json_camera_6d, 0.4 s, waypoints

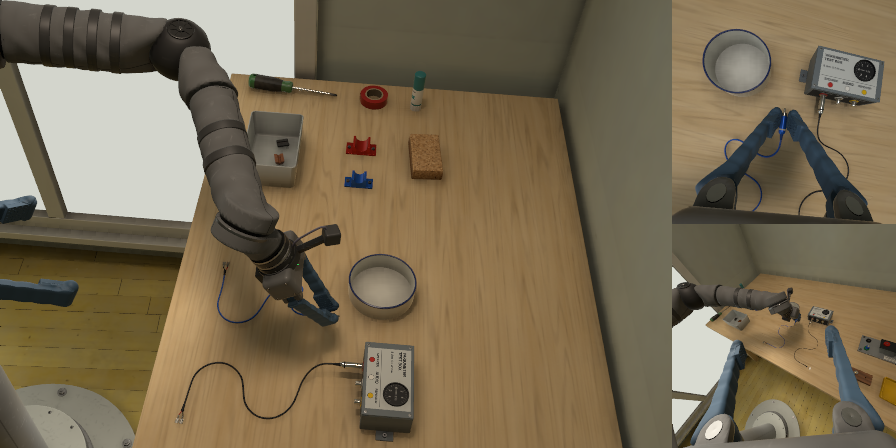R -334 29 859, 70 -1 72, 53 69 -50, 124. L -15 145 1238, 46 59 66, -3 76 -65, 9. Camera 1103, 4 -65 -75
{"right": {"position": [-0.334, 0.029, 0.859], "rotation": [0.485, -0.728, -0.484, 0.527, 0.685, -0.503], "gripper": 0.124}, "left": {"position": [-0.015, 0.145, 1.238], "rotation": [0.886, -0.285, -0.366, -0.027, 0.755, -0.655], "gripper": 0.009}}

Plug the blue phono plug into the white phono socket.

{"right": {"position": [-0.334, 0.029, 0.859], "rotation": [0.484, -0.728, -0.485, 0.527, 0.685, -0.502], "gripper": 0.124}, "left": {"position": [-0.008, 0.217, 1.185], "rotation": [0.883, -0.258, -0.393, -0.072, 0.753, -0.654], "gripper": 0.004}}
